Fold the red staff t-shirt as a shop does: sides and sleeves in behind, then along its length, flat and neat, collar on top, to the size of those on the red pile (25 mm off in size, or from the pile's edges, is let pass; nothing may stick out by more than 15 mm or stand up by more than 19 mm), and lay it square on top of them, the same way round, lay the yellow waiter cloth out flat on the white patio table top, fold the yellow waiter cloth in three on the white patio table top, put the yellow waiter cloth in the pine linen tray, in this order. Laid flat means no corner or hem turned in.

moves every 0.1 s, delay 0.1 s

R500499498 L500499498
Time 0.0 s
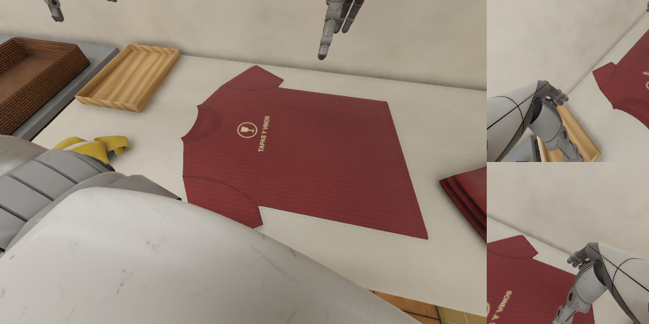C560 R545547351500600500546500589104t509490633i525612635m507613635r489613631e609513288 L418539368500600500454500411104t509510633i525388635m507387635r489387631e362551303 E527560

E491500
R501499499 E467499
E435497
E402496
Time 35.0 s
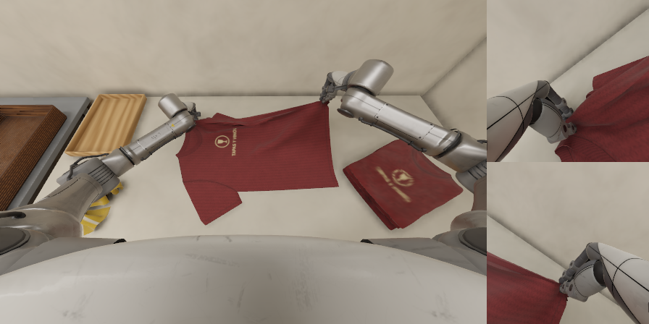C561 R581621389500599517501483599000t517540635i525553635m508552636r489551632e636584286 L440666401500600502499502400000t516464634i525447635m507447636r489449632e395612297 E500560

Rt505538481 Lt502478493
Rt505538481 Lt502478492i497511495
Rt505538481 Lt502478492
Rt505538481 L499502499t502478492
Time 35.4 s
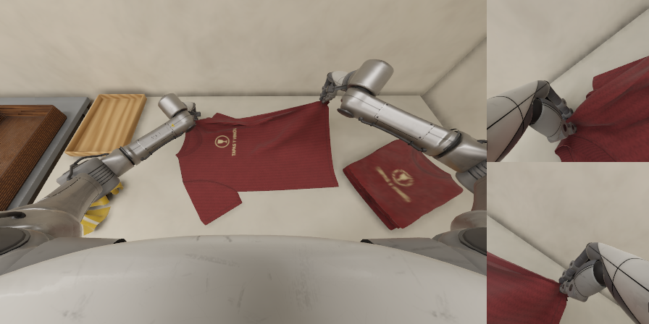C561 R581621389500599517501483599000t517540635i525553635m508552636r489551632e636584286 L440666401500600502499502400000t516464635i525447635m507447637r489449632e395612297 E500560

Rt505538481 Lt502478492
Rt505538481 Lt502478492
Rt505538481 L499503499t502478492
Rt505538481 Lt502478492
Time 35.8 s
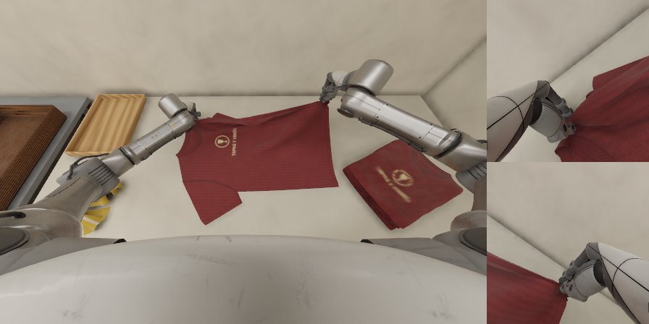C561 R581621389500599517501483599000t517540635i525553635m508552636r489551632e636584285 L440666401500600502499502400000t516463634i525447635m507447637r489449632e396612297 E500560

Rt505538481 L499502499t502478492
Rt505538481 Lt502478492
Rt505538481 Lt502478492
Rt505538481 Lt502478492
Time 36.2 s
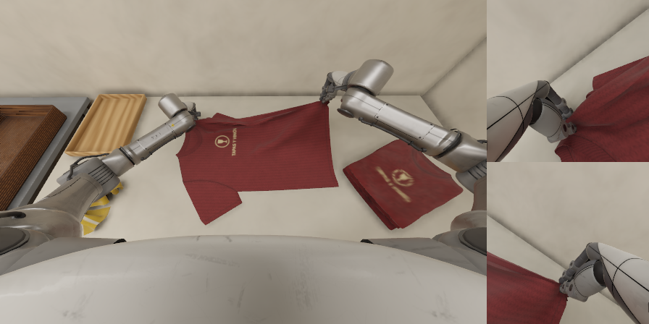C561 R581621389500599517501483599000t517540635i525553635m508552636r489551632e636584286 L440666401500600502499502400000t516463634i525447635m507447637r489449632e396612297 E500560

Rt505538481 Lt502478492
Rt505538481 Lt502478492
Rt505538481 Lt502478492
Rt505538481 L499501499t502478492
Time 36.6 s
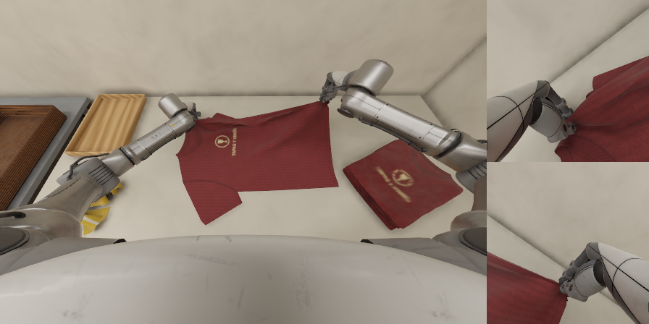C561 R581621389500599517501483599000t517540635i525553635m508552636r489551632e636584286 L440666401500600502499502400000t516463634i525447635m507447637r489449632e396612297 E500560

Rt505538481 L498499499t502478492
Rt505538481 L498495499t502478492
Rt505538481 L497490498t502478492
Rt505538481 L497483498501500500500t502478492
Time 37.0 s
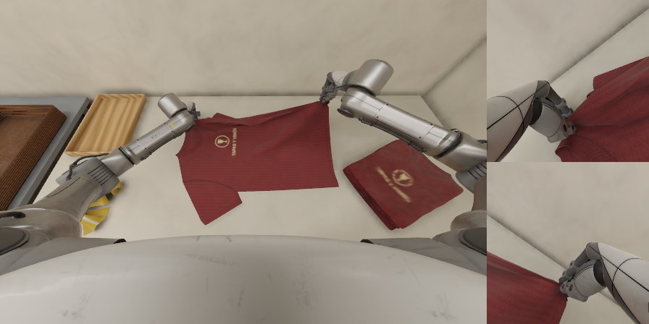C561 R581621389500599517501483599000t517540635i525553635m508552636r489551632e636584285 L440665400500600502499502400000t516463634i525447635m507447637r489449632e395611296 E500560

R499498498t505538481 L497479498t502478492
Rt505538481 L496477497501500500500t502478492
R499499499t505538481 L495476497501500500500t502478492
Rt505538481 L495476496502500500500t502478492
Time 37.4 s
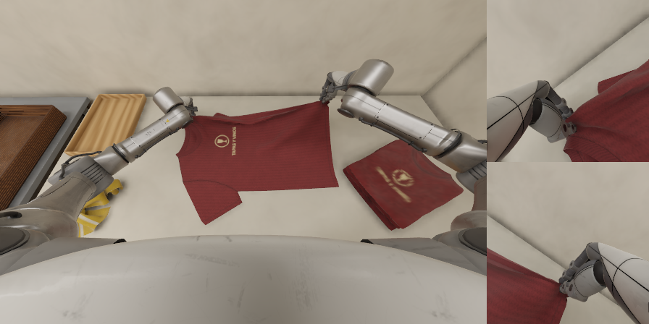C561 R581621389500599517501483599000t517540635i525553635m508552636r489551632e636584285 L438656400500600504499504400000t516463634i525447635m507447637r489449632e391609296 E500560

R499498499t505538481 L495475495503500500500t502478492
R499497499t505538481 L495476493503500500500t502478492
R500496499t505538481 L495475492503500500500t502478492
R500496499t505538481 L494475492503500500500t502478492e488491497
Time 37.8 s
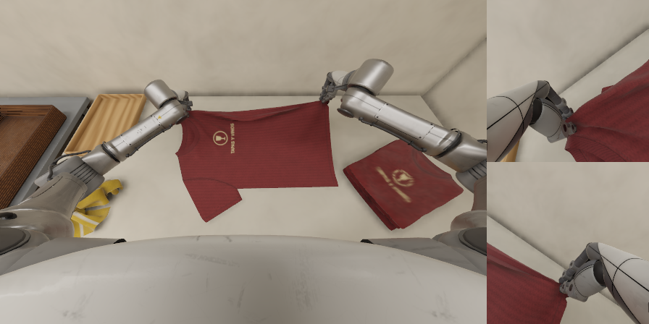C561 R581620389500599517501483599000t517540635i525553635m508552636r489551632e636583285 L436646398500600508500508400000t516463634i525447635m507447637r489449632e386606294 E500560

R500496500t505538481 L495476492503500500500t502478492
R500496500t505538481 L496476493503500500500t502478492
R500495500t505538481 L497475494503500500500t502478492
R500494500t505538481 L497474494503500500500t502478492
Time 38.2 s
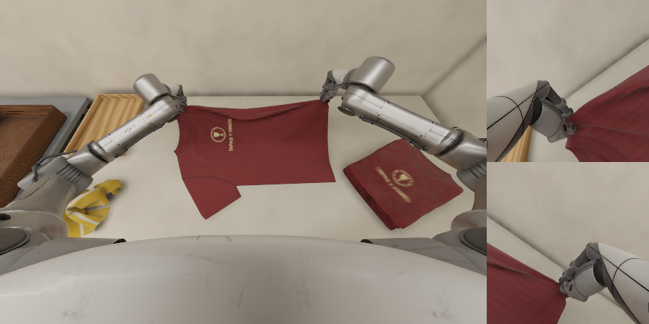C561 R581619389500599517501483599000t517540635i525553635m508552636r489551632e636583286 L434635395500599513500513401000t516463634i525447635m507447637r489449632e382603292 E500560

R500493500501500500500t505538481 L498475494503500500500t502478492
R499492500t505538481 L498475495t502478492
R499490500501500500500t505538481 L498474496502500499500t502478492
R500489501502500500500t505538481 L499475496502500499500t502478492
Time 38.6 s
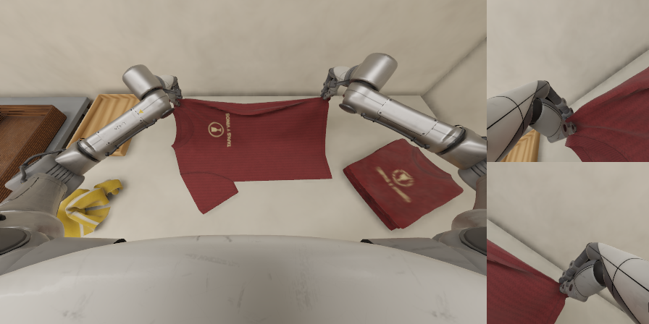C561 R581616390500598518501482598000t517540635i525553635m508552636r489551632e637582286 L433624393500599517500517401000t516463634i525447635m507447637r489449632e379600292 E500560

R500488501t505538481 L498475496502500500500t502478492
R500488501501500500500t505538481 L499476497502500500500t502478492e495488505
R500489501501500500500t505538481 L500479497t502478492
R500492500501500500500t505538481 L499485497501500500500t502478492
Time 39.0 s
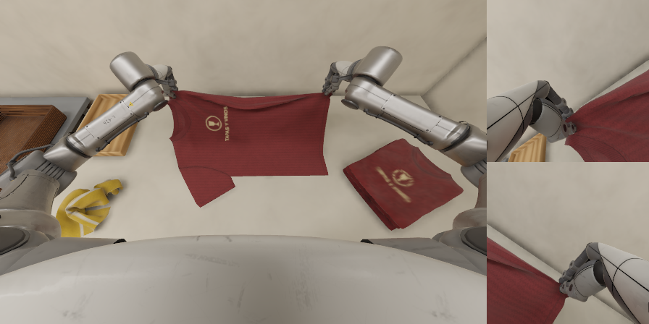C561 R581612391500598520501480598000t517540635i525553635m508552636r489551632e637580287 L433614392500598520500520402000t516463634i525447635m507447637r489449632e376596293 E500560

R500495500t505538481 L499490498t502478492
R500497499t505538481 L500494499t502478492
R500498499t505538481 Lt502478492
Rt505538481 Lt502478492
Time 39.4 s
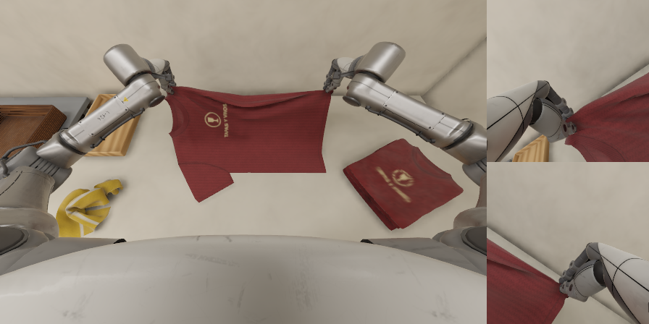C561 R581610391500598520501480598000t517540635i525553635m508552636r489551632e637579287 L433611392500598521500521402000t516463634i525447635m507447637r489449632e376595294 E500560

Rt505538481 Lt502478492
Rt505538481 Lt502478492
Rt505538481 Lt502478492
Rt505538481 Lt502478492
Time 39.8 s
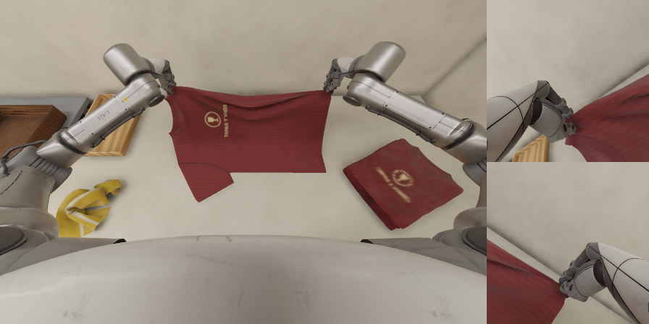C561 R581610391500598520501480598000t517540635i525553635m508552636r489551632e637579287 L433611392500598521500521402000t516463634i525447635m507447637r489449632e376595294 E500560

Rt505538481 Lt502478492
Rt505538481 Lt502478492
Rt505538481 Lt502478492
Rt505538481 Lt502478492
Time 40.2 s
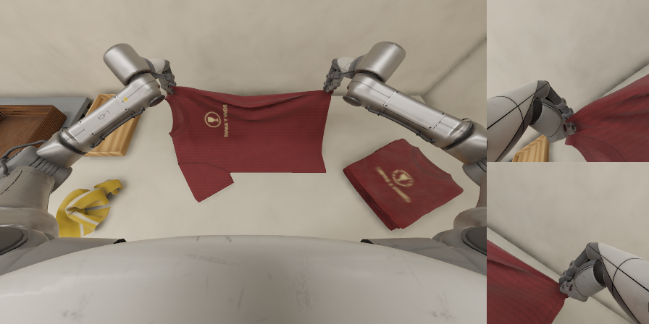C561 R581610391500598520501480598000t517540635i525553635m508552636r489551632e637579287 L433611392500598521500521402000t516463634i525447635m507447637r489449632e376595294 E500560

Rt505538481 Lt502478492
Rt505538481 Lt502478492
Rt505538481 Lt502478492
R500498499501500500500t505538481 L500498499t502478492
R500496499t505538481 L499496499t502478492
R500493500501500500500t505538481 L499493500501500500500t502478492
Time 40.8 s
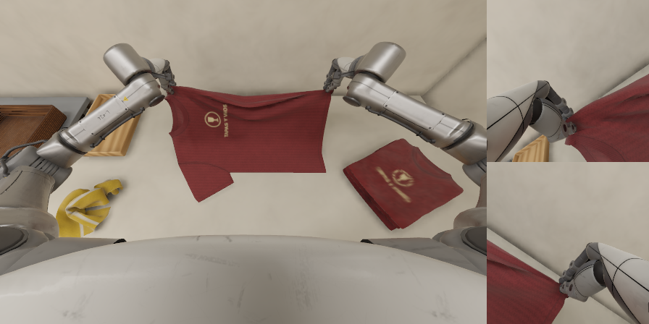C561 R581609392500598521501479598000t517540635i525553635m508552636r489551632e637579287 L433610392500598521500521402000t516463634i525447635m507447637r489449632e376595294 E500560

R499490501502500500500t505538481 L499490501502500500500t502478492
R499486502502500500500t505538481 L499486502503500500500t502478492
R500482503503499500500t505538481 L499482504503500500500t502478492
R500479504504499500500t505538481e500491505 L498479505503500500500t502478492
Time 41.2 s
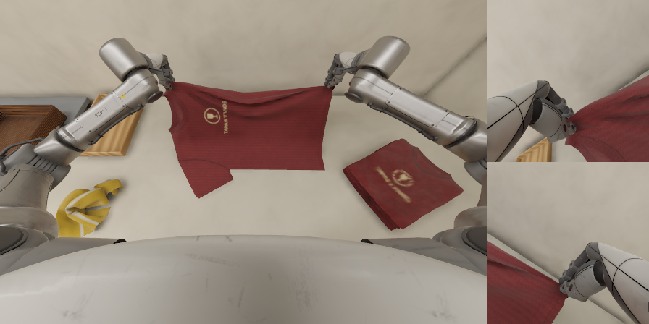C561 R581604393500597524500476597000t517540635i525553635m508552636r489551632e637578288 L433605394500597524500524403000t516463634i525447635m507447637r489449632e376593295 E500560

R500477505504500500500t505538481e500490506 L498478505504500500500t502478492
R500476506504500500500t505538481 L498477505504500500500t502478492
R500476506504500500500t505538481 L498476506504500500500t502478492
R500476506504500500500t505538481 L498476507504500500500t502478492
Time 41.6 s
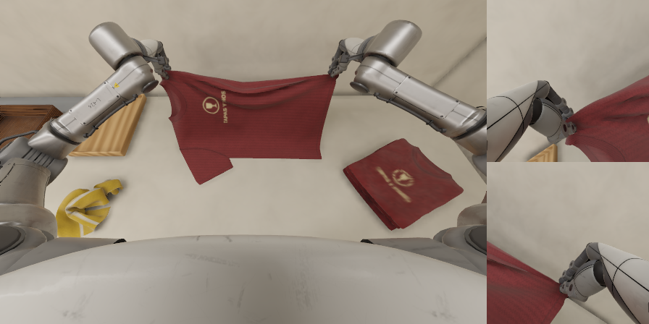C561 R581594396500596530500470596000t517540635i525553635m508552636r489551632e638573290 L432595397500595530500530405000t516463634i525447635m507447637r489449632e376589298 E500560

R500476507504500500500t505538481 L499477507504500500500t502478492
R500477507504500500500t505538481 L499477507504500500500t502478492
R499477507504500500500t505538481 L499477507504500500500t502478492
R499476507504500500500t505538481 L499477507504500500500t502478492
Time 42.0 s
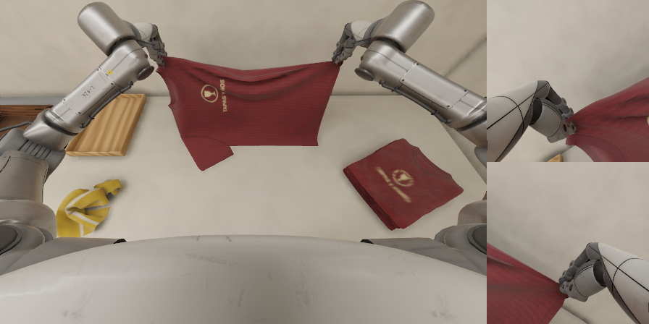C561 R581584400500594535500465594000t517540635i525553635m508552636r489551632e637571292 L432585401500594535500535406000t516463634i525447635m507447637r489449632e376586301 E500560

R500477507504500500500t505538481 L498477508504500500500t502478492
R500477508504500500500t505538481 L498478508504500500500t502478492
R500478508504500500500t505538481 L499477508504500500500t502478492
R500478508504500500500t505538481 L500478509504500500500t502478492e503489509
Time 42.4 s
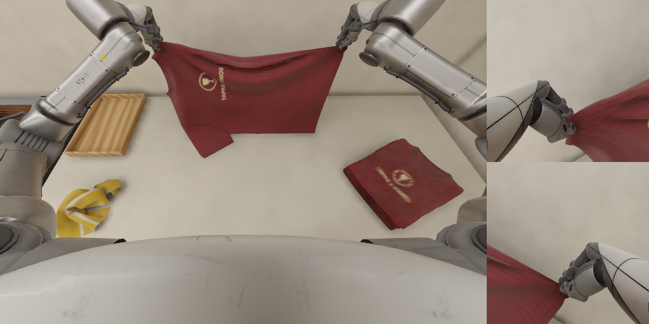C561 R581575404500592540500460592000t517540635i525553635m508552636r489551632e635568295 L431576405500592540500540408000t516463634i525447635m507447637r489449632e378582304 E500560

R500477509504500500500t505538481 L500478509504500500500t502478492
R500477509504500500500t505538481 L499478509504500500500t502478492
R500478509505500500500t505538481e495491509 L500478509504500500500t502478492
R499478509505500500500t505538481e494491510 L500479510504500500500t502479492
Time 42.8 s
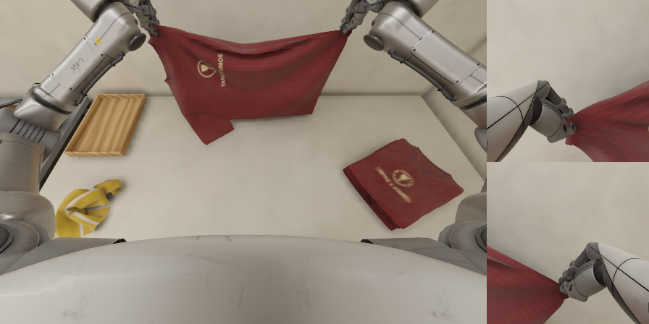C561 R581565409500589545500455589000t517540635i525553635m508552636r489551632e634564298 L431566410500589545500545411000t516463634i525447635m507447637r489449632e379577308 E500560

R500478510504500500500t505538481e492495511 L500479510504500500500t502479492
R500479510504500500500t505538481e491496512 L499479510504500500500t502479492
R499479510504500500500t505538481e492494511 L499479510504500499500t502479492
R499479511504500500500t505538481 L499480511504500499500t502479493
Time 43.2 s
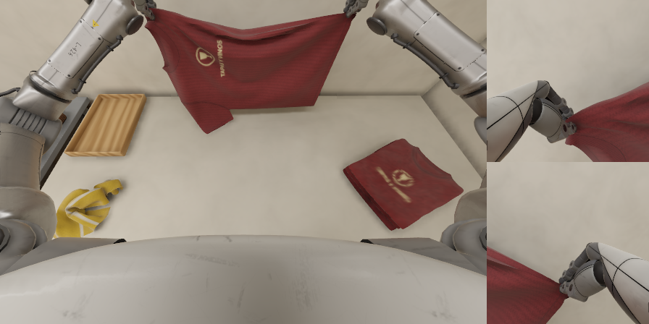C561 R581556414500586550500450586000t517540635i525553635m508552636r489551632e631561302 L431558415500587550500550413000t516463634i525447635m507447637r489449632e381573311 E500560

R500479511504500500500t505538481 L499479511504500500500t502479493
R500479511504500500500t505538481 L499479511504500500500t502479493
R500479511503500500500t505538481 L500480511504500500500t502479492
R499479512503500500500t505538481 L500480512504500500500t502479492
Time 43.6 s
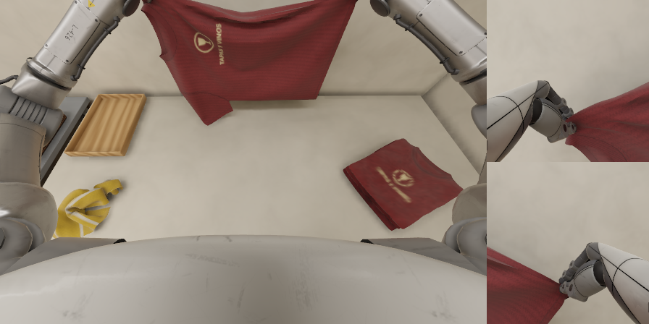C561 R581547420499584554500446584000t517540635i525553635m508552636r489551632e628558306 L431549421500584554500554416000t516463634i525447635m507447637r489449632e384570315 E500560

R500480512504501500500t505538481 L499480512504500500500t502479492
R500481512504501500500t505538481 L499481512503500500500t502479492
R500481511504500500500t505538481 L500482512503500500500t502479493
R500483510503500499500t505538481 L500483510503500500500t502479493
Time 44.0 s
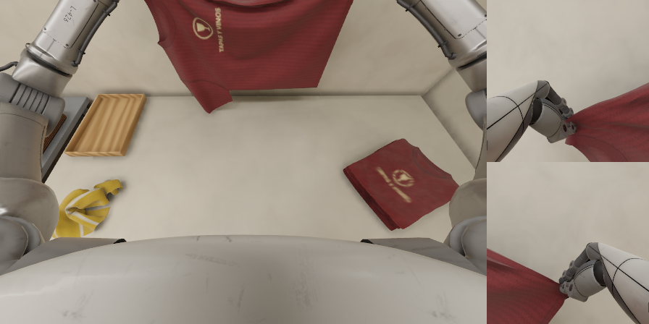C561 R581539426500581558500442581000t517540635i525553635m508552636r489551632e624555310 L431541427500582558500558418000t516463634i525447635m507447637r489449632e388565318 E500560

R500484509503500499500t505538481 L500486509503500500500t502479493
R499487508503500500500t505538481 L500487508503500500500t502479492
R499489507t505538481 L500489507503500500500t502479492
R500491505502500500500t505538481 L499490505t502479492
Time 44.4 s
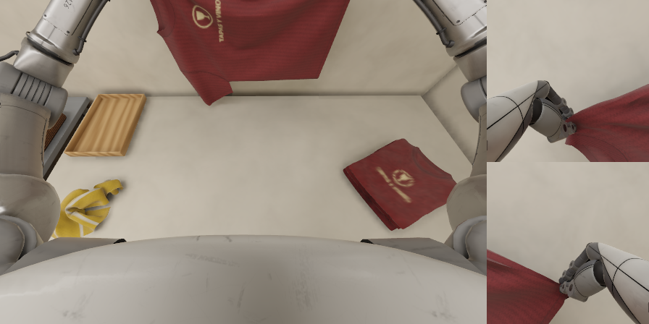C561 R581534431500580560500440580000t517540635i525553635m508552636r489551632e621553313 L431536432500580561499561420000t516463634i525447635m507447637r489449632e390562321 E500560

R500492504t505538481 L499492503t502479492
R500493502t505538481 L500495502501500500500t502479492
R500495500501500500500t505538481 L500496501t502479493
Rt505538481 Lt502479493
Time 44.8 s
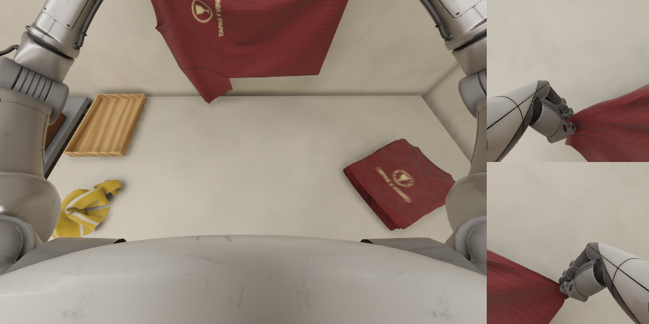C561 R581532433500579562500438579000t517540635i525553635m508552636r489551632e620552314 L431534434500579561499561421000t516463634i525447635m507447637r489449632e391561322 E500560

Rt505538481 Lt502479493
Rt505538481 Lt502479492
Rt505538481 Lt502479492
Rt505538481 Lt502479492
Rt505538481 Lt502479492
Rt505538481 Lt502479493
Rt505538481 L500499497t502479493
Rt505538481 Lt502479492
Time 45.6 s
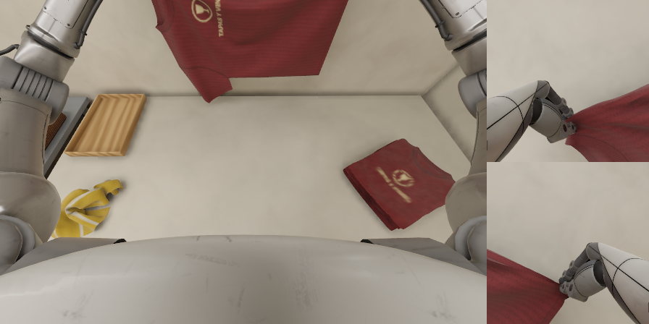C561 R581532433500579562500438579000t517540635i525553635m508552636r489551632e620552314 L431534434500579561499561421000t516463634i525447635m507447637r489449632e391561322 E500560

Rt505538481 Lt502479492
Rt505538481 Lt502479492
Rt505538481 Lt502479492
Rt505538481 Lt502479493
Rt505538481 Lt502479493
Rt505538481 Lt502479493
R500499497t505538481 L500499497t502479492
R500500496t505538481 L500500496t502479492
R500501493t505538481 L499501494t502479492
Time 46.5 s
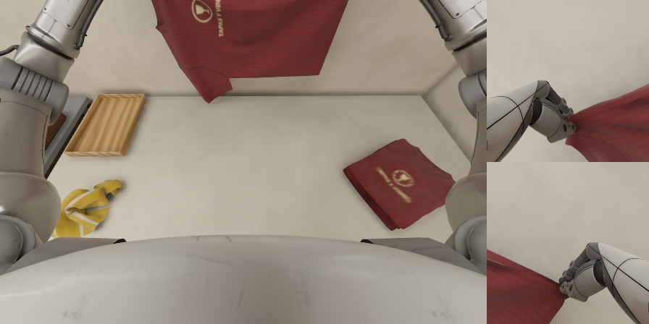C561 R581532432500579562500438579000t517540635i525553635m508552636r489551632e620552314 L431534433500579561499561421000t516463634i525447635m507447637r489449632e391561321 E500560

R500503491499500500500t505538481 L499503491t502479492
R499505488t505538481 L500505487499500500500t502479492
R500507485499500500500t505538481 L499506485498500500500t502479493
R500509482498500500500t505538481 L499508483t502479493e491504493
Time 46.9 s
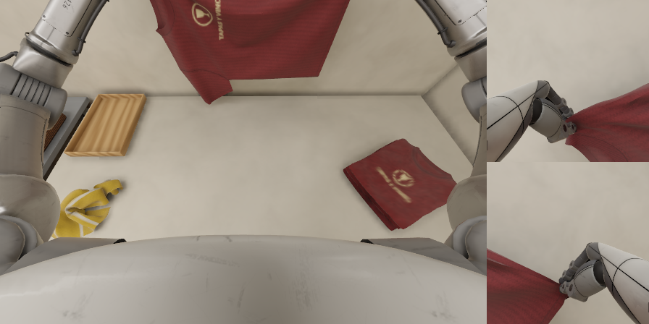C561 R581535428500579561500439579000t517540635i525553635m508552636r489551632e623554311 L431536429500580560499560420000t516463634i525447635m507447637r489449632e389564319 E500560

R500511480t505538481 L500510480498500500500t502479493
R500512478498500500500t505538481e510505490 L500512478t502479492
R500514477497501500500t505538481e511505488 L499513477498500500500t502479492
R499514477t505538481e510505489 L499514477497500499500t502479492
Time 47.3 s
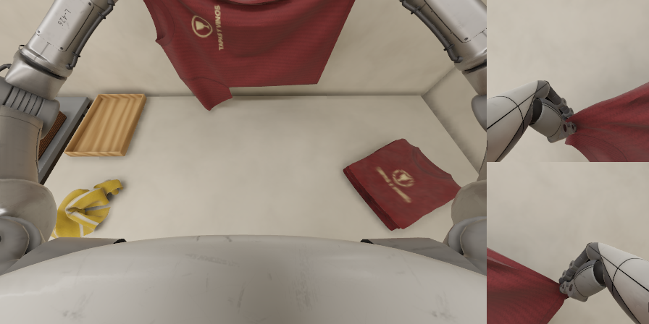C561 R581541419500581559501441581000t517540635i525553635m508552636r489551632e629557306 L431542420500581559499559419000t516463634i525447635m507447637r489449632e383567314 E500560

R500515478498500500500t505538481 L499514478497500499500t502479492
R500516478497500500500t505538481 L499515478498500500500t502479492
R500516478497500500500t505538481 L500515478498500500500t502479493
R500516478t505538481 L500516478497500500500t502479493
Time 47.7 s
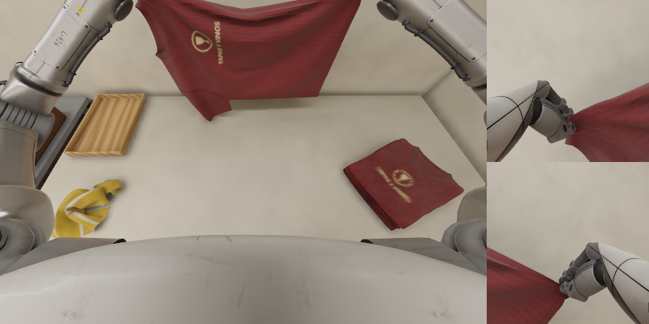C561 R581548410501583556501444583000t517540635i525553635m508552636r489551632e634559300 L431549411500583556500556417000t516463634i525447635m507447637r489449632e379572309 E500560

R500516479498499500500t505538481 L500516479t502479493
R500517479497499500500t505538481 L500517479498500500500t502479492
R500517479t505538481 L500517479498500500500t502479492
R499518480498500500500t505538481 L500518480498500500500t502479492
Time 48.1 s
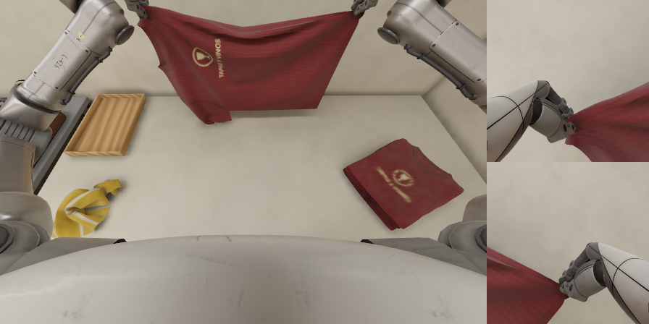C561 R581556401500584554500446584000t517540635i525553635m508552636r489551632e638563293 L431557402500584554500554416000t516463634i525447635m507447637r489449632e375577304 E500560

R500518480498500500500t505538481 L500518480497500500500t502479492
R500518480498500500500t505538481 L499518480t502479492
R500518480498500500500t505538481 L500518480498500500500t502479493
R500519480498500500500t505538481 L500519480498500500500t502479493
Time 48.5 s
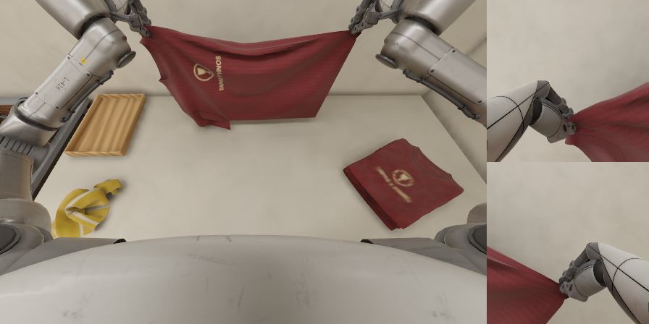C561 R581564393500586552501448586000t517540635i525553635m508552636r489551632e641566287 L431565394500586552500552414000t516463634i525447635m507447637r489449632e372583298 E500560

R500519481498500500500t505538481 L499519481498500500500t502479493
R500518481498500500500t505538481e505504488 L499519481498500500500t502479492e493508485
R499518481498500500500t505538481e506502487 L500519481498500500500t502479492
R499519480498500500500t505538481e505506487 L500519480498500500500t502479492
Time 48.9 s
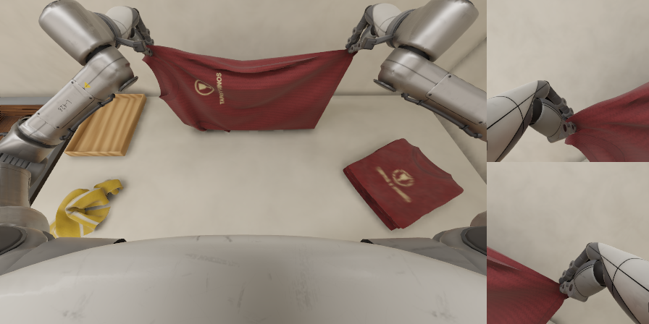C561 R581573385500587550501450587000t517540635i525553635m508552636r489551632e644569280 L431574386500587550500550413000t516463634i525447635m507447637r489449632e369587291 E500560

R500519480t505538481 L500519480498500500500t502479492
R500518481498500500500t505538481 L500519481498500500500t502479493
R500519481t505538481 L500518481t502479493
R500519480498500500500t505538481 L500519480498501500500t502479493
